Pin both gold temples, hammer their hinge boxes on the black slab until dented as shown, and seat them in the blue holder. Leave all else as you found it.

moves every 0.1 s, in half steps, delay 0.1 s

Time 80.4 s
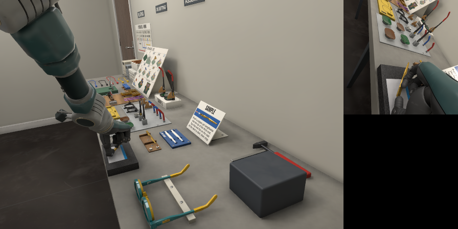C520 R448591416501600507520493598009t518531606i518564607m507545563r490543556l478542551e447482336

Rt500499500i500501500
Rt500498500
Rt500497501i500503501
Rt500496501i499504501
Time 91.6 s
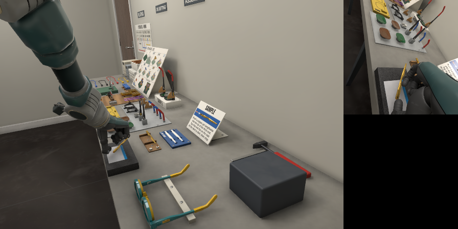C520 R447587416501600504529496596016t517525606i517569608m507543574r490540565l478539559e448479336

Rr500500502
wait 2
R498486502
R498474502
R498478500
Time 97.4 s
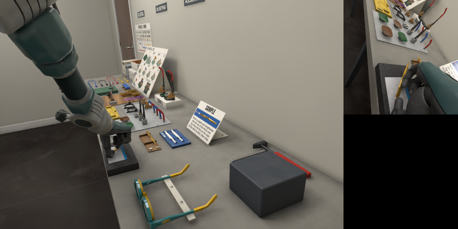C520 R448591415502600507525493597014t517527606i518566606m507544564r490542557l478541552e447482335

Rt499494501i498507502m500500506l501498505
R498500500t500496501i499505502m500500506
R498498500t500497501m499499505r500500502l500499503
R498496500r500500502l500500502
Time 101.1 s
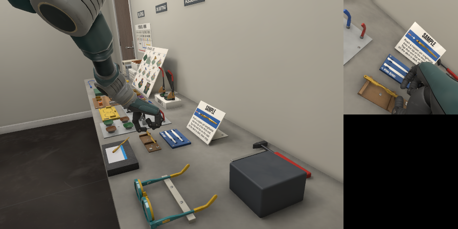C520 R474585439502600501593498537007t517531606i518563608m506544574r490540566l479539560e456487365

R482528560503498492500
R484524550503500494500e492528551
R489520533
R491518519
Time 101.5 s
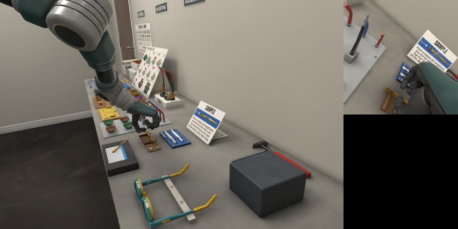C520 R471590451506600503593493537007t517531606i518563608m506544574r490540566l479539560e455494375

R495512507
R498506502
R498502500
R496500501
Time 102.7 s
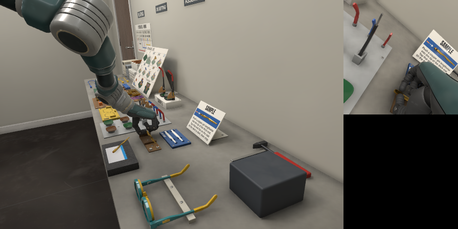C520 R471593452507600503593493537000t517536606i519556608m506544574r490540566l479539560e454495376

Rt500502500i500495499
R498500500t500500499i500499499
Rt501502498i501497497m500500498r500500497l500500498
Rm500500497
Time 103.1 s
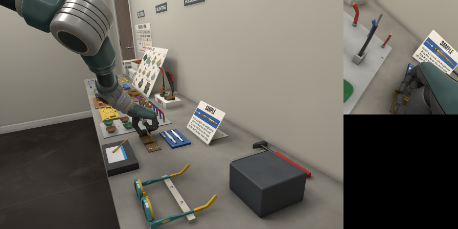C520 R471593452507600503593493537000t518536606i519554608m506543573r490540565l479539559e454495376

Rt501504498i501496498m500500497r500500497l500500497
Rt500504499m500500497r500500497
Rm500500497r500500497l501500498
Rm500500497r500500497l501501498
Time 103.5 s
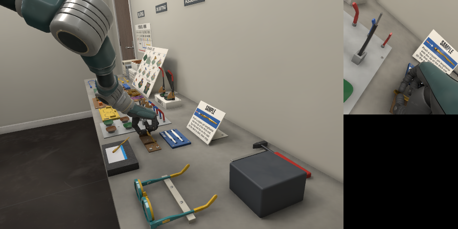C520 R471593452507600503593493537000t518536606i519554608m506544569r490540561l479539556e454495376

hold
Rm500500497r500501498l500500498
R498496500
R498490500m500501498r499501498l500501498
R498484500
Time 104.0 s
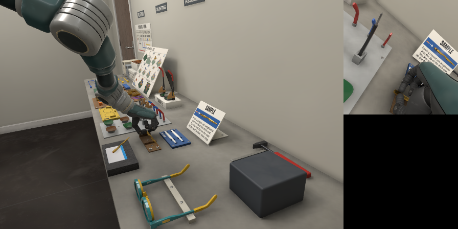C520 R471593452506600503593493537000t518536606i519554608m506544566r490541559l479540554e454495376

R496480497500496500500
R494478487500480500500
R490478476500464500500e513466457
R485478465500450500500e513458445
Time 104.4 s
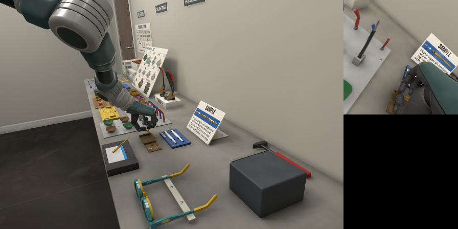C520 R470589450506600503589493546000t518536606i519554608m506545565r490541558l479541552e456490371

R484476463500442500500e510452439
R482476461500440500500
R482478461500438500500
R482486461500438500500
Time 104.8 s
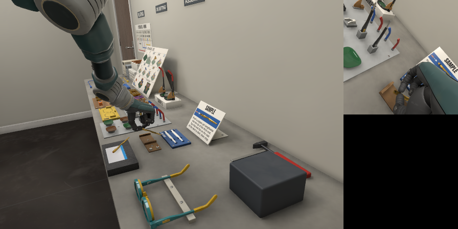C520 R467584442505600505563493578000t518536606i519554608m506545565r490541558l479541552e457481358

R484490461500440500500
R484494461500440500500
R484494461500438502500
R484496463500438502500
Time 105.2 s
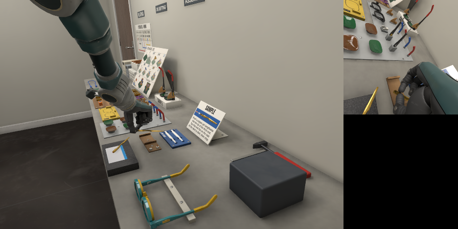C520 R464582434503600506523493597000t518536606i519554608m506545565r490541558l479541552e457475351

R484496463500440502500
R482498461500440500500
R484500461500440500500e499500496
R482502461500438502500e498504498
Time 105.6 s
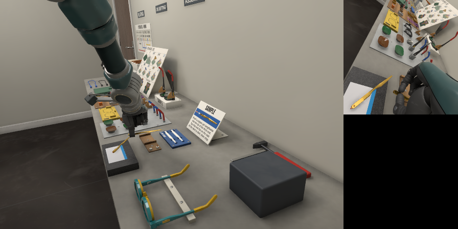C520 R461582425500600507479493598000t518536606i519554608m506545565r490541558l479541552e457472350

R482502463500438502500e498508500
R481502465500440500500e498514502
R482504463500440500500e502512512
R482508463500438500500e505512521
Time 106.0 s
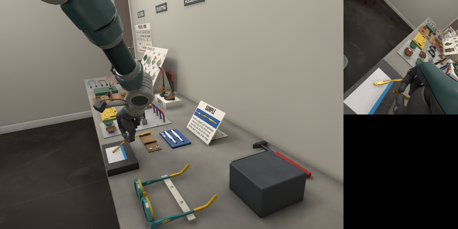C520 R457583417497600506439493579000t518536606i519554608m506545565r490541558l479541552e457473350

R482510463498438500500e501518516
R482512463498440500500
R482514463498442502500
R485516467500448502500
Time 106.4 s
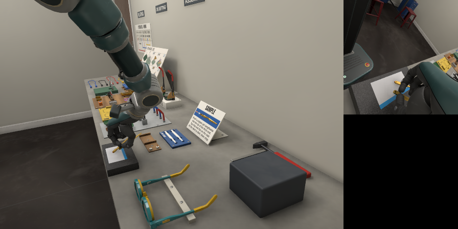C520 R454585409494600503411494545000t518536606i519554608m506545565r490541558l479541552e457476354

R488516476500460500500
R492516487500478500500
R495514495498492500500
R496510499
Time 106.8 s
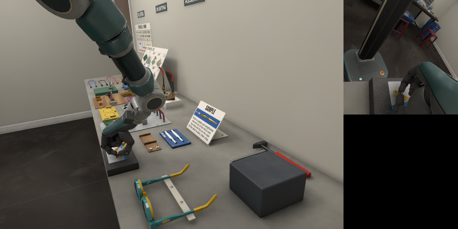C520 R452589404493600502403493522000t518536606i519554608m506545565r490541558l479541552e458479358

R498506502t501504498i500497499r500501500
R498502502
hold
hold
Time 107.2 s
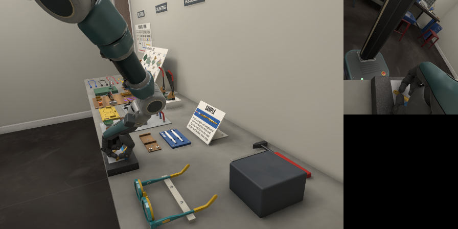C520 R452590404493600501403493522000t518536606i519554608m506545565r490542558l479541552e458480359

Rt500502499i500498499
Rt499500500i500499500
Rt500499500i500501500
Rt500498500i500502500
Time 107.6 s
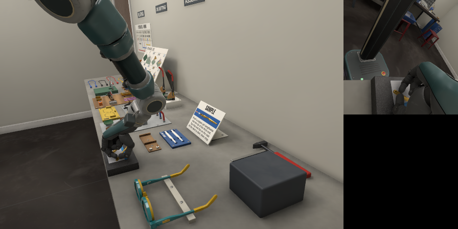C520 R452590404493600501403493522000t517536606i519554609m506545565r490542558l479541552e458479359

Rt500497500i499504500
Rt500494501i499508499m500500502r500500503l500500502
Rt500497500m500497505r500500504l500500503
Rm500499507r500499503l500500503
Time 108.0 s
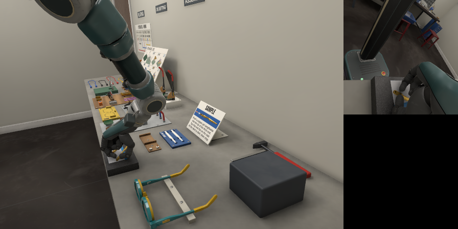C520 R452590404493600501403493522006t518531607i518560608m506544566r490542559l478541554e458479359

Ri500501500m500500506r500500502l501498504
Rm500501504r500500502
Rr500500502l500499503
Rr500500502
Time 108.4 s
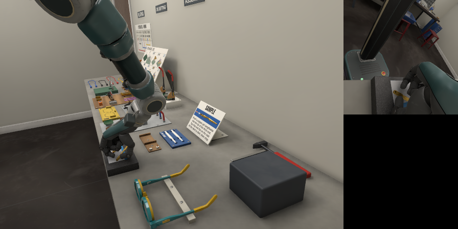C520 R452590404493600501403493522007t518531606i518563608m507543574r490541563l478539559e458479359

Rr500500502l500500501
hold
Rr500499501
R498496500r500499501
R498490500
R503482505500510498500
R511476510501524496500
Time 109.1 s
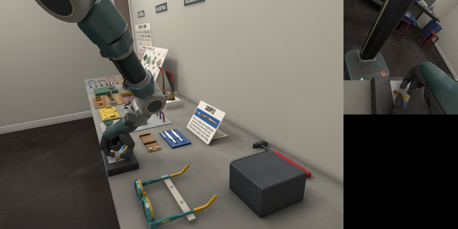C520 R453589404493600501403493523007t518531606i518563608m507543574r490540566l478539559e458478357

R520474515499538496500
R529474519497550495500
R535476524497558495500
R535482524499560496500
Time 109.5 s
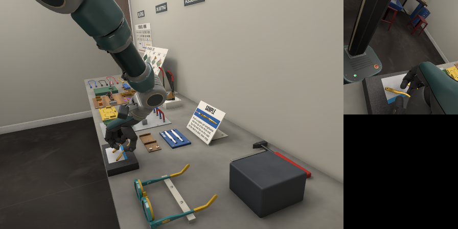C520 R458584408497600501414497551007t518531606i518563608m507543574r490540566l478539559e457475351

R533488523499560496500
R533492521499558496500
R533494523499558494500e496490485
R533496521502558490500e496488485
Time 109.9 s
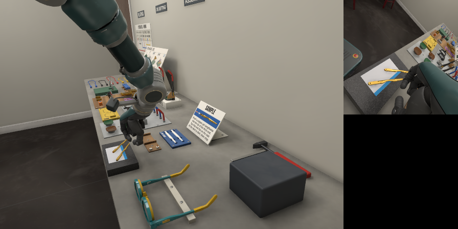C520 R466582413500600500443500582007t518531606i518563608m507543574r490540566l478539559e456473347

R531498521504556485500
R527502520505554479500
R525502520506552475500
R523506522505550470500
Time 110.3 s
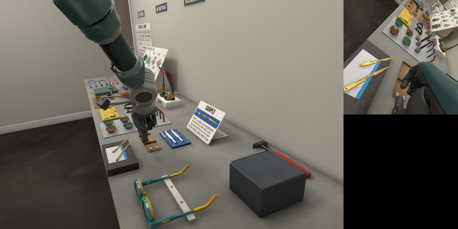C520 R473582417512599501480502598007t518531606i518563608m507543574r490540566l478539559e456470346

R523508524502546464500e517492543
R521512522496542459500e516510551
R518514517491540456500e506538539
R516518515491540456500e497560530
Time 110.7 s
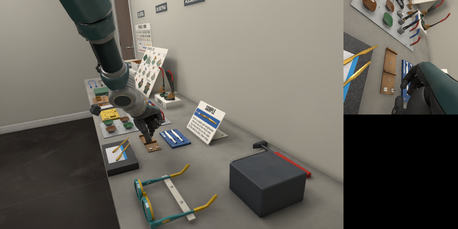C520 R479584421536593493513502599007t518531606i518563608m507543574r490540566l478539559e459472355

R514516514490536460500e490572525
R512514514493530467500e488568524
R509508509496520477500e489550519
hold
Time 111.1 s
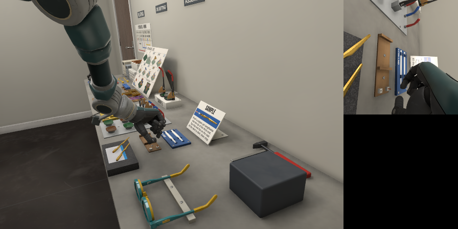C520 R483587424555580477537501593007t518531606i518563608m507543574r490540566l478539559e457484360

R500498500499502496500
hold
hold
R495504503499500496500
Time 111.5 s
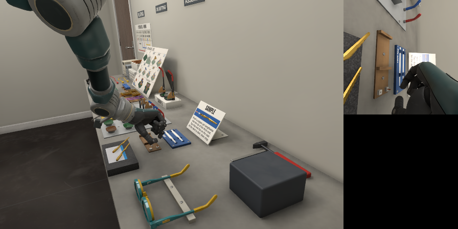C520 R484587424557579475539500592007t518531606i518563608m507543574r490540566l478539559e456485360

R491510505496500489500
R489514506494500485500
R489516504492500485500
R491514505496500489500
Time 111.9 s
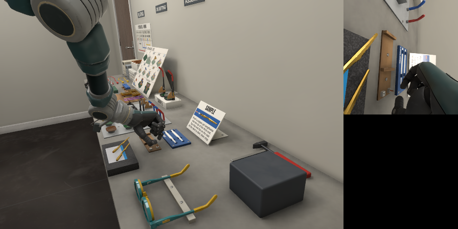C520 R483589425563573473539500592007t518531606i518563608m507543574r490540566l478539559e456489364

R494512501
R498508500
R498508500
hold
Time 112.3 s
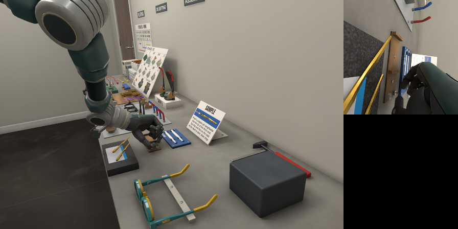C520 R482592425565571472540500592007t518531606i518563608m507543574r490540566l478539559e455492365

hold
hold
R498498502
R498500502t500503500i500497500
Rt500505500i500495500
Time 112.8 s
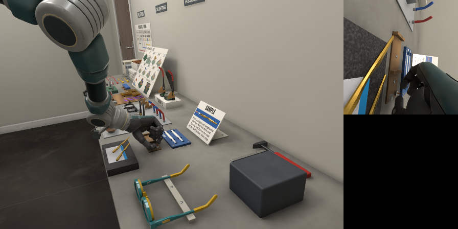C520 R482592425565571472539500592006t518532606i518562608m507543574r490540566l478539559e455492366

hold
Ri501495500
Ri501495500
Rt500501500i501495500
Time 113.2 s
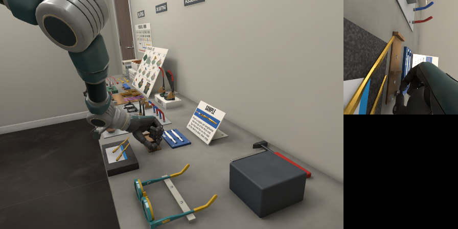C520 R482592425565571472539500592000t518536606i519556608m507543574r490540566l478539559e455492366

Rt500502500i500495500
Rt500503500
Rt500504500i500501500
Rt500504500i500501500
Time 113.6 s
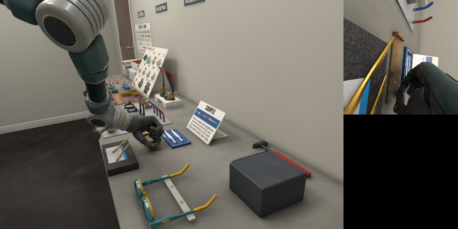C520 R482592425565571472539500592000t518539607i519552608m507543574r490540566l478539559e455492366

Rt500500499i500499499
Rt500501498i500496498m500500499r500500499l501500499
Rt501502498i501495498m500500497r500500497l501500497
Rm500500497
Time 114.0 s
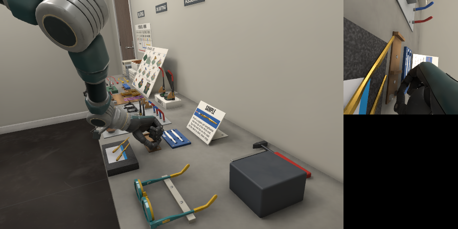C520 R482592425565571472539500592000t518539606i519552608m507543572r490540564l479539558e455492366

R498496502m500500497r500500497l500500497
Rt500504498m500500497r500500497
R498494500m500500497l500500498
R496490499m500500497r500500497l501501498
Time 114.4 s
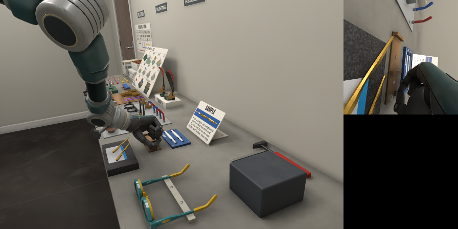C520 R482592425565571472539500592000t518539606i519551608m507544568r490540561l479539555e455492366

R496486499
R498484500m500500497r500501498l500501498
R498484500
R498484502e506488501
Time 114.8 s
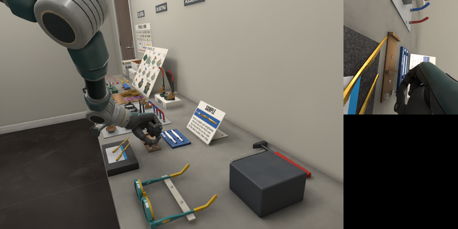C520 R482589425565571472539500592000t517539606i519551608m507544565r490541558l479541553e455490364

Rm500501499r499501499
hold
R496498499
hold
hold
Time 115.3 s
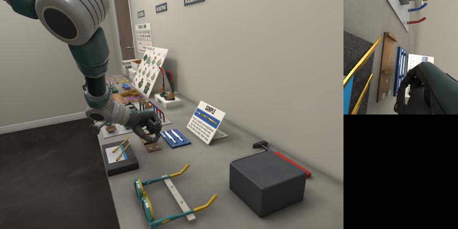C520 R482588425565571472539500592000t517539606i519551608m507545564r490542557l478541552e456489364

R494492497500504502500
R491484493503510505500
R482480483508524511500
R472480473513538518500
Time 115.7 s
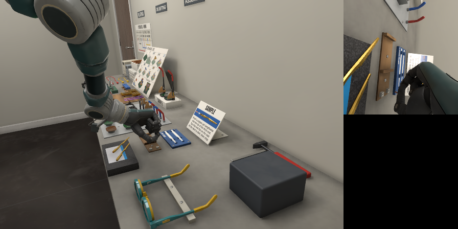C520 R481586424562573470544499590000t517539606i519551608m507545564r490542557l478541552e456488362

R465484468517546523500
R463486466519548523500e495492469
R461490464521550523500e494492471
R463492464523550520500e491494466
